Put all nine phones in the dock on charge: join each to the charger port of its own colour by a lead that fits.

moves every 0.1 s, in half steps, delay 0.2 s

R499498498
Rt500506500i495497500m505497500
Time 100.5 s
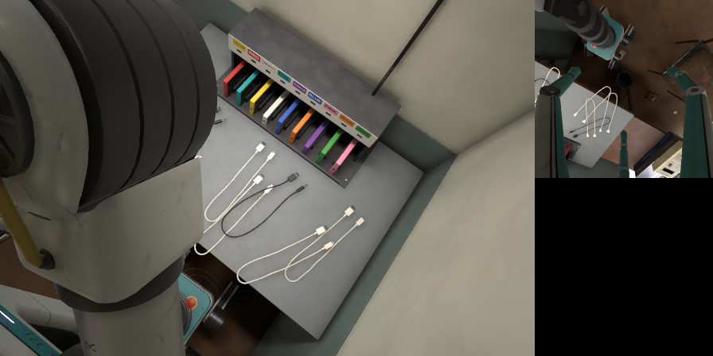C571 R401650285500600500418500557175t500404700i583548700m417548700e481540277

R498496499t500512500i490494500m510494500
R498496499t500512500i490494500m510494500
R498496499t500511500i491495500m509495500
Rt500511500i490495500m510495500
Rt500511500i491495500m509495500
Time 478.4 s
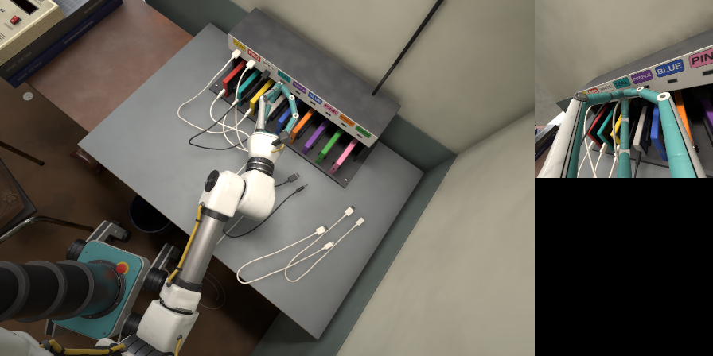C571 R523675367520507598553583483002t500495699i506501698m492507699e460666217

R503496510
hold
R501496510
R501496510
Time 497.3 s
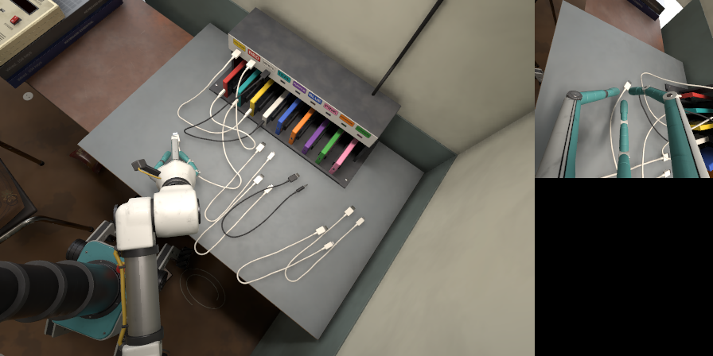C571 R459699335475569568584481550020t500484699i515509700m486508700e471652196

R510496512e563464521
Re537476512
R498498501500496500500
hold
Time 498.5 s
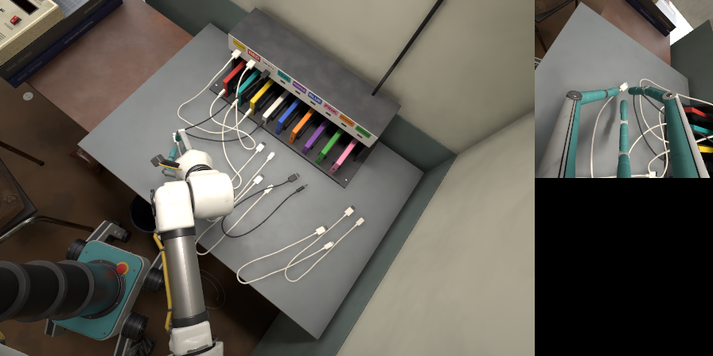C571 R461698337465569563575481563020t500484699i515508700m486508700e483646201

hold
R495502510t500503500i497499500m502498500
R490506522t500504499i495498498m505497498
R484512536500502500500t500502500i498499500m502499500
R479518544t500503499i496498499m504498499
R479526544t500506498i492496498m507496498
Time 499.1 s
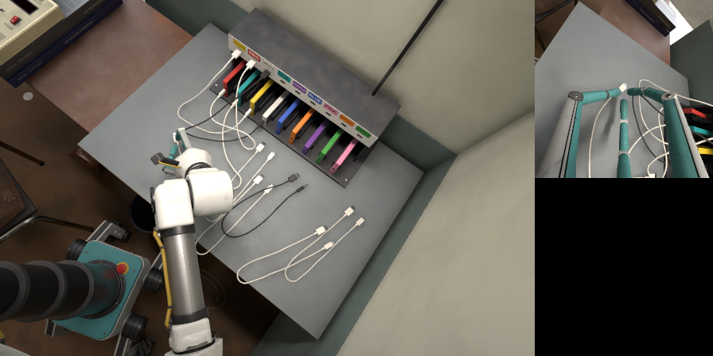C571 R461699339465569563575481563013t500487699i511506699m489506699e483647202

R480534539500502500500t500499501i501500501m499500501
R487536527
R490532515m495503502
R495524506t500499500
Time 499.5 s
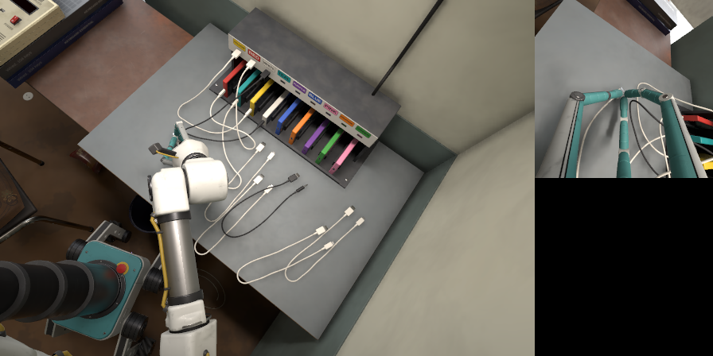C571 R458704347465569563576481562011t500487700i510505699m490505699e479653209

R496518501
R498510501
hold
hold
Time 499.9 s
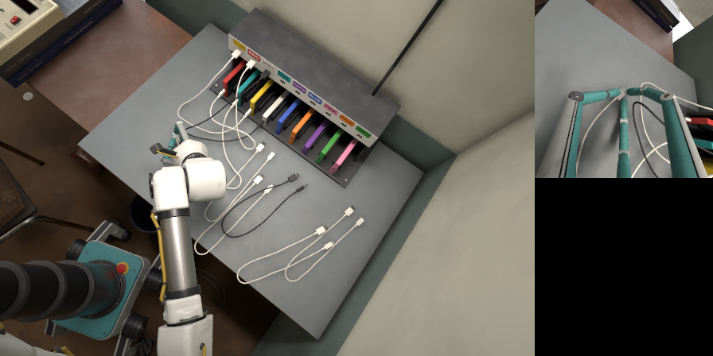C571 R458707348465569563576481562013t500487699i511506700m488507700e478654210

hold
R496502499501502496500t500497501i502502500m498501500
R494500500502502493500t500496501
R489500499502500491500
R487502498503500491500t500496501
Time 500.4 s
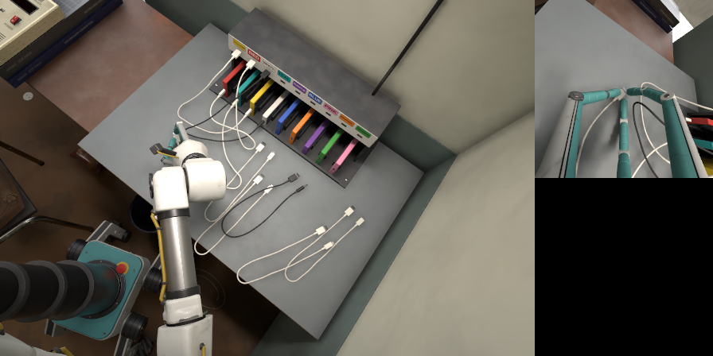C571 R458707348466569563576481562014t500487699i512507700m488507700e478654210

R488504495507500490500
R488504495513500486500t500497500
R492504494516502485500
R492504494521502486500
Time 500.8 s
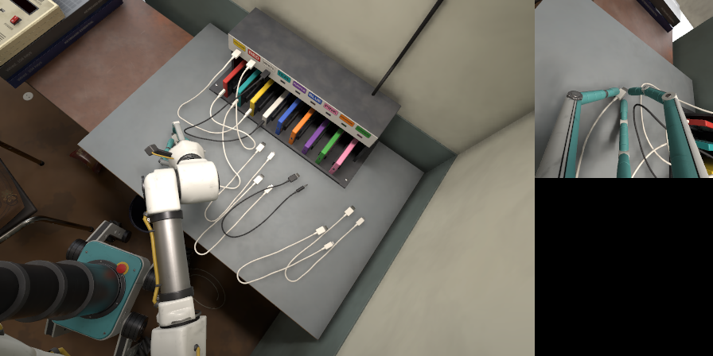C571 R457708348470569565575475561019t500483700i513508700m487508700e474656208

R491504490524502491500t500501500
R490508486526500497500t500502500
hold
R496506493
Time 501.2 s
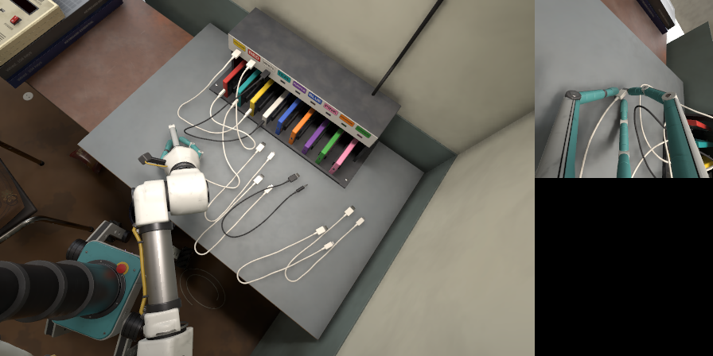C571 R456708347474564573573464557019t500483699i513508700m487508700e468657202

Rm499500500
Rt500501501i497498500m502498500
Rt500504501i495497500m504497500
R499500498i495497500m504497500
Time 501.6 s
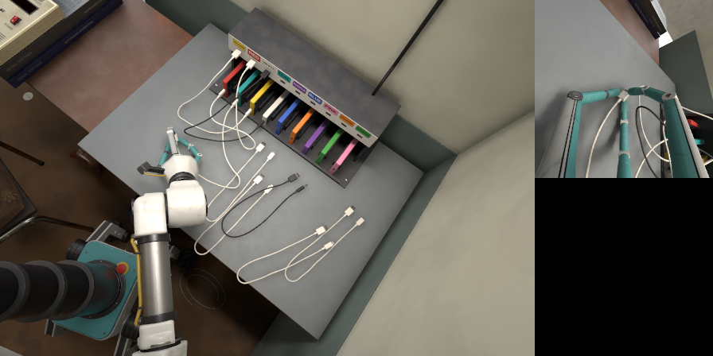C571 R455708346474559577573460555017t500486699i513508700m487508700e467656200

Rt500505500i499499500m501499500
Rt500504498i493496497m505496497
Rt500507497i488493495m511493496
Ri488494495m510493496
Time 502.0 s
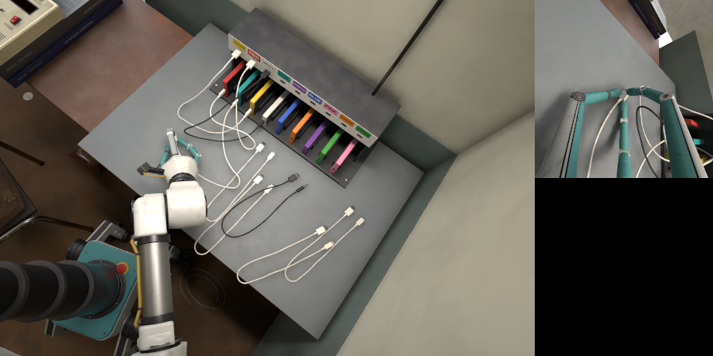C571 R455708346474559577573460555011t500489700i511506701m489507700e467656200

Ri487495495m511494496
R498498499t500506498
Ri487497496
hold
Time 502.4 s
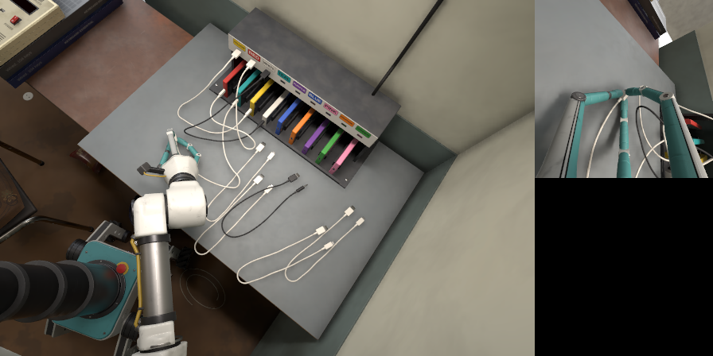C571 R455708346474559577573460555008t500491699i510504699m490506699e467656200

hold
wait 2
R500498500
R500494500t500504498i487498496m511494495
R498490501
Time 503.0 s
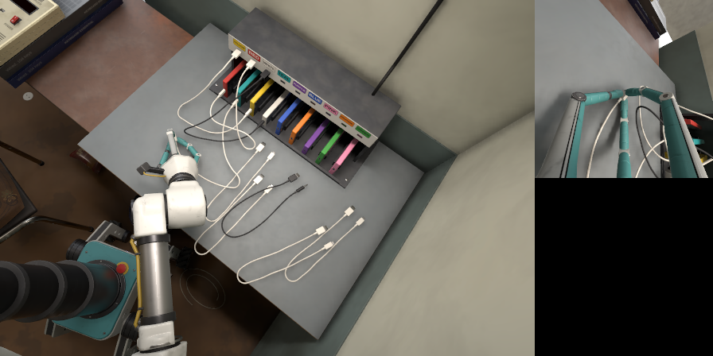C571 R455708346474559577573460555007t500492699i510504699m490506699e467656200

R498482501
R498478499t500501500i493500498m509495497
R498474499t500502499i498499499m507495497
R498474499t500503499
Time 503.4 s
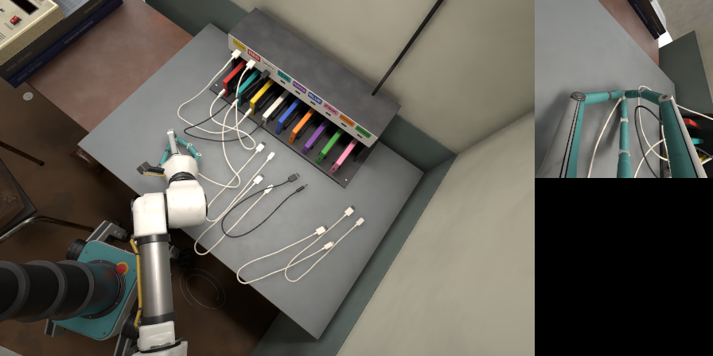C571 R455707346474559577573460555004t500491698i505505698m491506699e468656200

R498476501
R498482501
hold
Ri498499500
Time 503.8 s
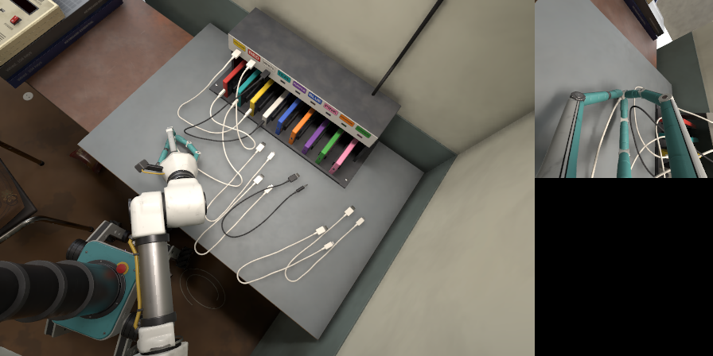C571 R455704346474559577573460555005t500490698i505505698m492505699e468656199

hold
hold
hold
hold
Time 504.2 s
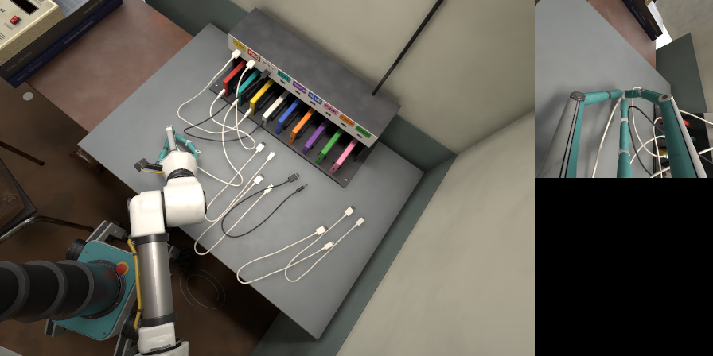C571 R456702346474559577573460555005t500490698i506505699m492506699e469655200

Rt500504499i499498499m506495498
hold
hold
R503480491505508511500t500505498i498498499m506494497
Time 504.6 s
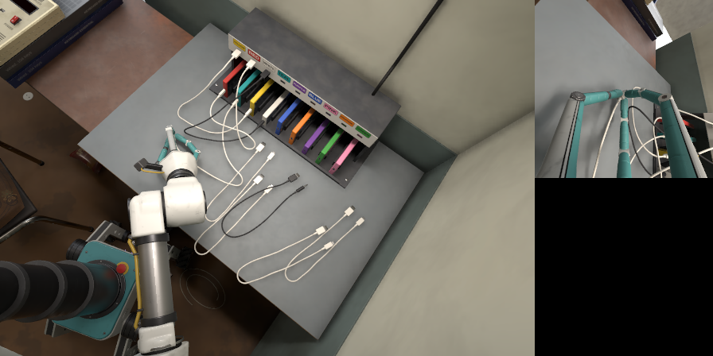C571 R456702346474559577573460555005t500490699i506504698m492505699e469655200

R511462480509518524500t500506498
R519448472514524533500
R523444470515526537500m506493497
R529446471515526537500
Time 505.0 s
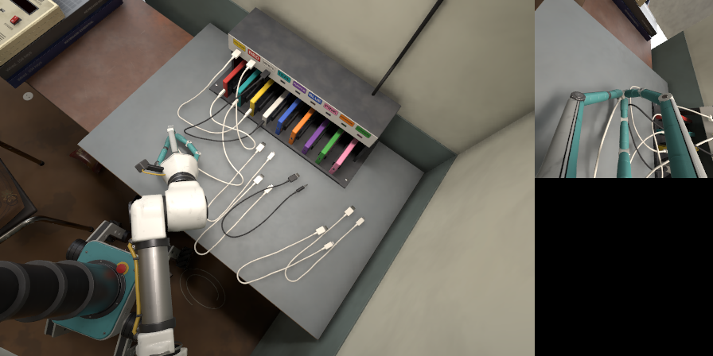C571 R457699345474555580579464550005t500490698i506504698m492505699e468655197

R532448474514526540500
R536450475514526540500
R539452476516526539500
R542456479516526539500
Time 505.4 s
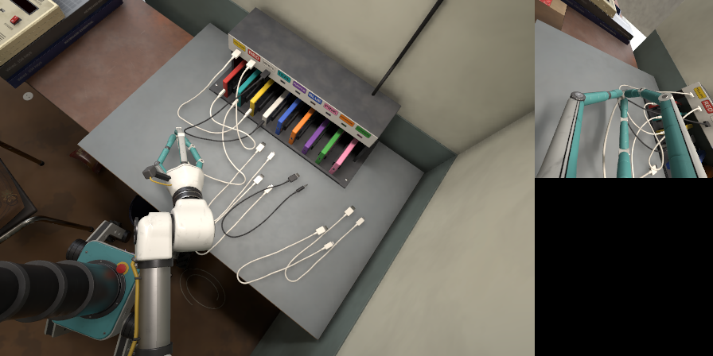C571 R462689340476541588592481534005t500490698i506504698m492505699e464650186

R545458483516528539500
R548460486514528540500
R549464490514528540500i499499500m507492496e496484478
R553466495514526540500e499486484
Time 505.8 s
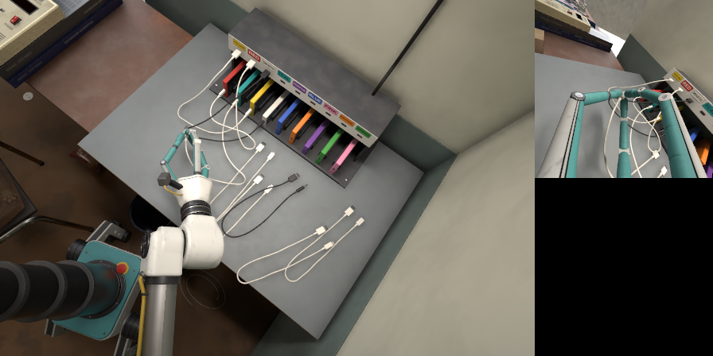C571 R469682338481530593598497521005t500490698i506504698m492505699e463647182

R554470499516526539500e502490491
R556472505516526539500e501496498
R557476508515528537500e497506503
R558478514513528538500e487518512
